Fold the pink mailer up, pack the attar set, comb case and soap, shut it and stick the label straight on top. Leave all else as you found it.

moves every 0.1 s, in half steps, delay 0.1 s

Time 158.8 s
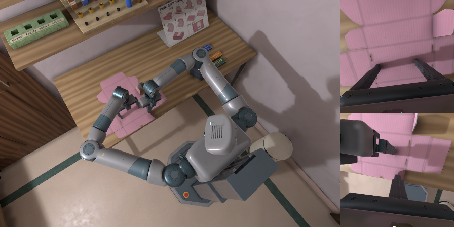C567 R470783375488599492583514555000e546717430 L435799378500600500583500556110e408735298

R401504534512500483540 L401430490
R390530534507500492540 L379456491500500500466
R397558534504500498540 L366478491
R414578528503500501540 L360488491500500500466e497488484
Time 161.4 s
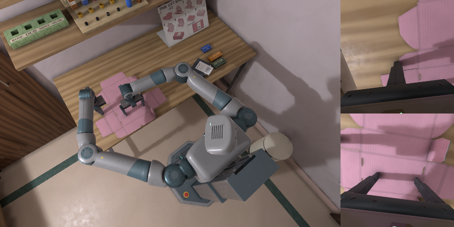C567 R444799384500600501583500555127e524726411 L388800376499600500583501556000e407735294

L507490506501502497500
L507482506508502488500
L508474507516502477500
L510474508520500471500
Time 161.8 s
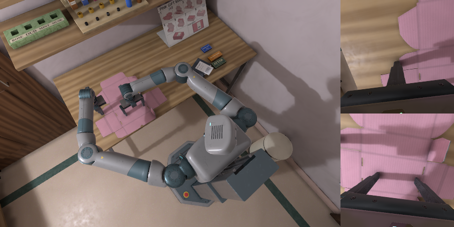C567 R444799384500600500583500555127e524726411 L388799376500600500583500555000e407734294

L510478508520500471500
L510480508519500474500
L514480511519500474500
L520476515522500470500
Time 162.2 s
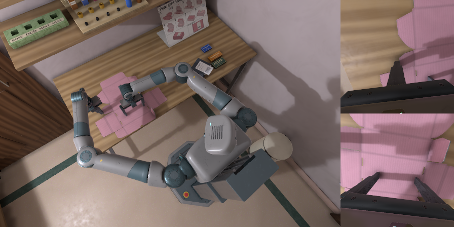C567 R444799384500600500583500555127e524726411 L388796377514599509582483555000e406736291

L532472523524502465500
L545472532520502471500
L560474541515502480500
L565482545507500490500
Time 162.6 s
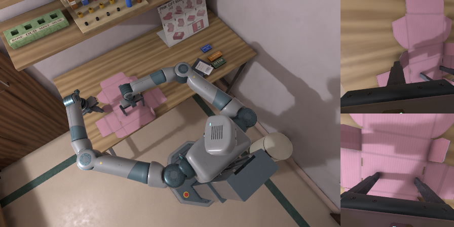C567 R444799384500600500583500555127e524726412 L391791379529594519578465552000e406737289

L563484542
L560496541
L559506539
L557520538
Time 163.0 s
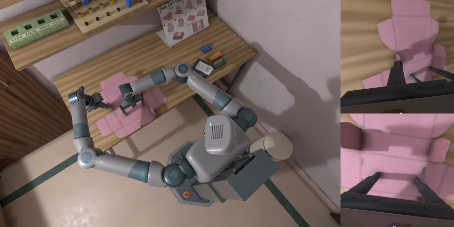C567 R444799384500600500583500555127e524726411 L401789385533592522577460551000e406738291

L551530536
L545536530
L535538524
L523534516
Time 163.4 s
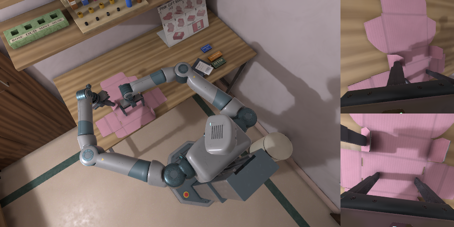C567 R444799384500600500583500555127e524726411 L409793391533592522576460551000e407740294

L515528509
L509520505
L505506502
L497478499497500503500e501480506
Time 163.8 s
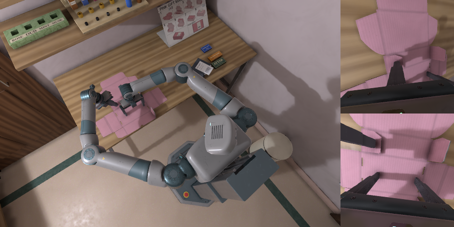C567 R444799384500600500583500555127e524726411 L412797392533592522576460551000e407743295

L491446491493500508500e500458509
L483412473491500513500
L481396449489500518500
L488416415488500521500
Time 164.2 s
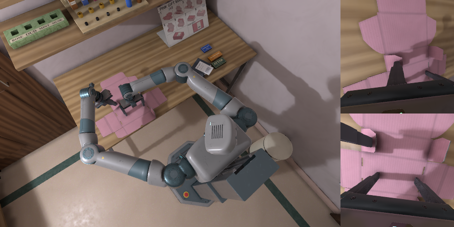C567 R444799384500600500583500555127e524726411 L411791391530593520578464552000e407738295

L497448387486500522500
L507484365483500521500
L512504356483500521500
L514516353485500520500
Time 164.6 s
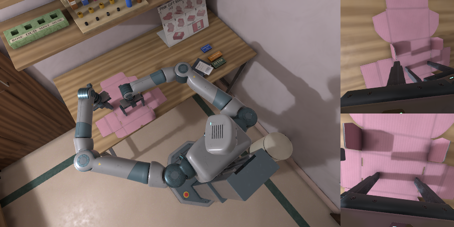C567 R444799384500600500583500555127e524726411 L409781377519597514581477554000e405731284

L516520352485502520500
L516522352485502520500e501496387
L518530356484500518500e506498392
L515552373485500516500
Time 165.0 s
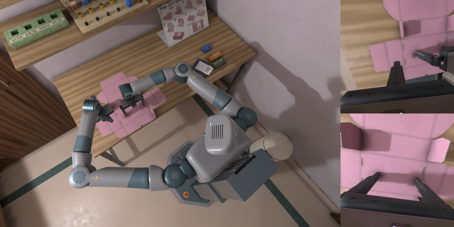C567 R444799384500600500583500555127e524726411 L411784354508599507583490555000e404731266

L515574397490500511500
L509586432492500506500
L507582462
L504558485
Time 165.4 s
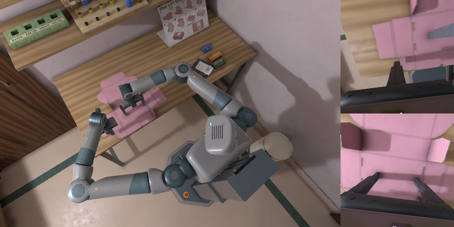C567 R444799384500600500583500555127e524726411 L413793337500600501583500555000e405733252

hold
hold
hold
hold
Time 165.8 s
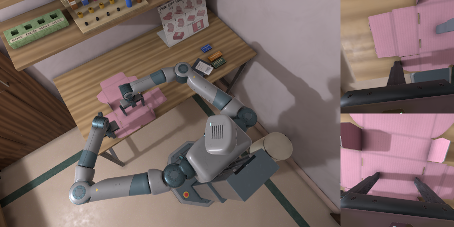C567 R444799384500600500583500555127e524726411 L413800335500600500583500555000e405735251

L509504500
L516506501500498500500
L519506502
L520504504
L516504506
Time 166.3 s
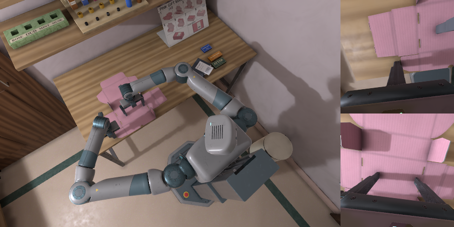C567 R444799384500600500583500555127e524726411 L414800335499600500583501556000e405735251

L511502506
L509498505
L509494505502500495500
L509486505509500485500
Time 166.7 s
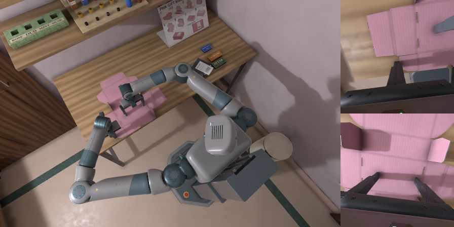C567 R444799384500600500583500555127e524726411 L415800335499600500583501556000e405735252

L510478507515500475500
L511476506520500471500
L512478508520500471500
L512480508519500474500
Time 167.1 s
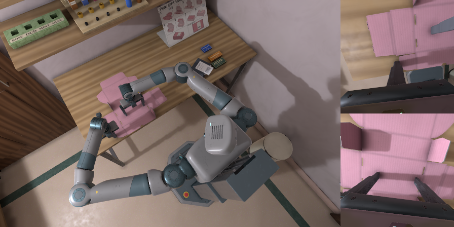C567 R444799384500600500583500555127e524726411 L415797335507600505582491556000e406735248

L516480510519502474500
L522478514521502469500
L531474521524500465500
L547472531519500469500
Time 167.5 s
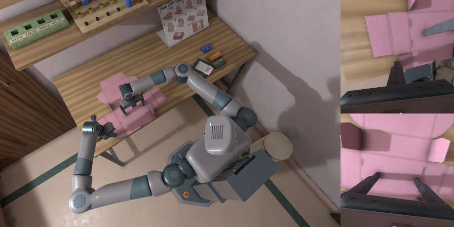C567 R444799384500600500583500555127e524726412 L416794336521597514580475554000e407736242

R501500502 L501500502500500500500
hold
hold
hold
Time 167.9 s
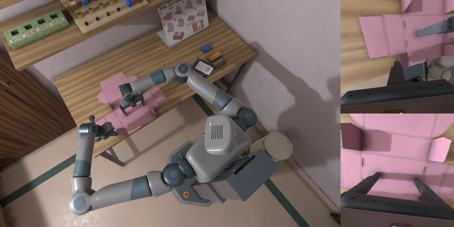C567 R444799384500600500583500555128e524726411 L418793337527594518578467553000e408737241

hold
hold
hold
R504506500
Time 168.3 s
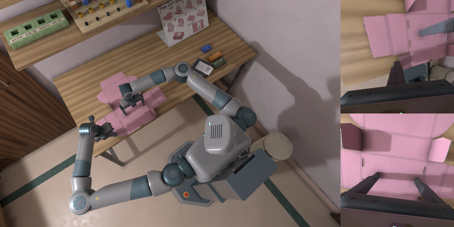C567 R444799384500600500583500555128e524726412 L417793336525595517579469554000e408736241

R504512500 L504496500502500499500
R504518498 L513490509507500490500
R502524499 L524482518510500484500
L539478528510500484500
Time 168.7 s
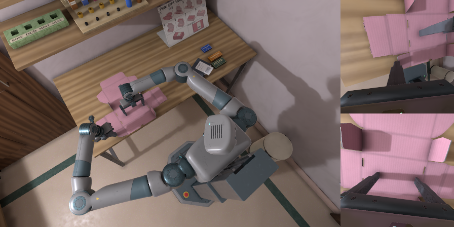C567 R444799384500600500583500555128e524726412 L417793337526595518578468553000e408736240

L550476537508500488500
L558480542
L559486543
L559496543e491500537
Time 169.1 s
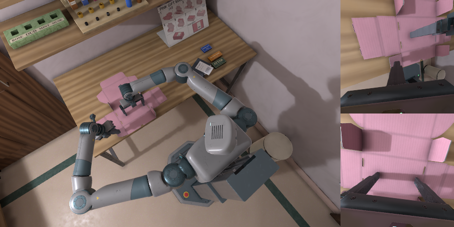C567 R444799384500600500583500555128e524726411 L424790341533592522576460552000e407737242

L558508542e491502539
L557520538e492506536
L552532533e493510534
L542536529
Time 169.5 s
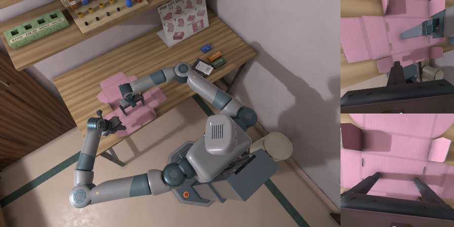C567 R444799384500600500583500555128e524726411 L433790348533592522576460552000e406737248

L533536524
L523532516
L516528510
hold
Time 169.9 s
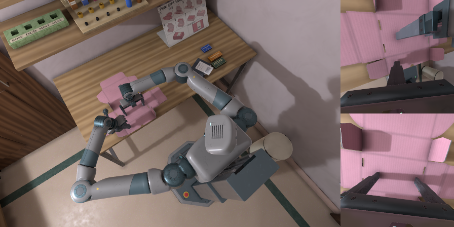C567 R444799384500600500583500555128e524726411 L439796351533592522576460552000e405739253

L503506503500498500500
L497486499496486500500
L494468496491472500500
L489452494488460497500
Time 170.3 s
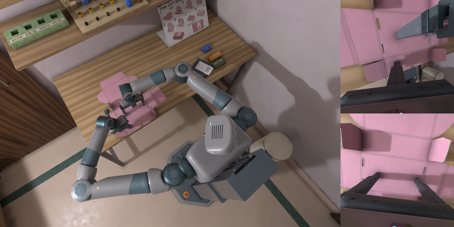C567 R444799384500600500583500555128e524726411 L440797352533592522575460553000e405740253

L489446494486454498500
L488444492483452497500
L490442492483452497500
L489442490483452497500
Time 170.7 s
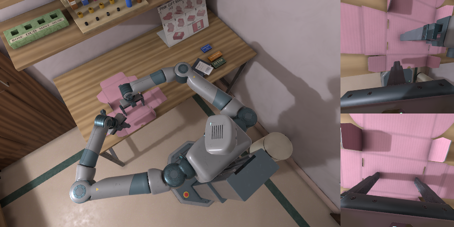C567 R444799384500600500583500555128e524726411 L438790351529593523561464571000e405736252

L492444486483452497500
L496452476483454497500
L499458465483454497500
L506470455483452497500
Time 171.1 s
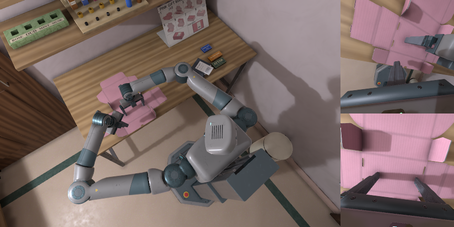C567 R444799384500600500583500555128e524726411 L436781349525594522540470587000e405732252

L509480448483452497500
L515490445483452497500e508486459
L515496445483452497500e509486461
L514510448483452497500
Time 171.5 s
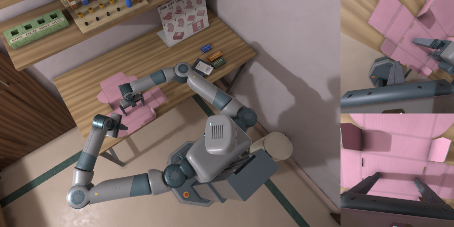C567 R444799384500600500583500555128e524726411 L437778342521596519516477596000e406730247

L511522456482452495500
L506538469482454495500
L501548482483454497500
L498554495483454497500
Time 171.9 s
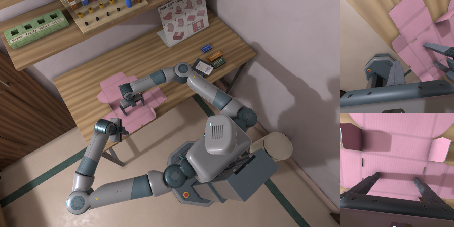C567 R444799384500600500583500555128e524726411 L439780334519597516490486598000e407729242

L498554501486456498500
L497540503490466498500
hold
hold
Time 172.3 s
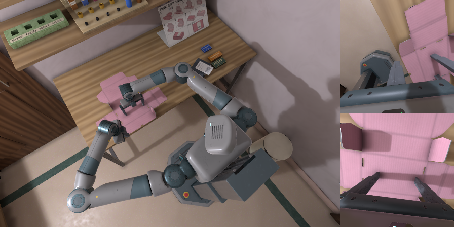C567 R444799384500600500583500555128e524726411 L438788334517598512468494594000e407731244

L500502500
hold
hold
hold
hold
